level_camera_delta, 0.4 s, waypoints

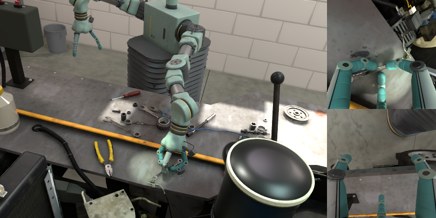R -348 676 1376, 0 100 0, 65 0 -76, 142, tips 0 -82 147, 71 41 147, -71 41 147. L 82 812 716, -17 91 -37, -37 -41 -83, 21, tips 0 19 133, 16 -10 132, -16 -9 132. Camera 796, 5 60 80, 100 -9 0

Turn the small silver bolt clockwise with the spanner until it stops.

R500500499 L500501499500500499492t500495500i496503501m504502501
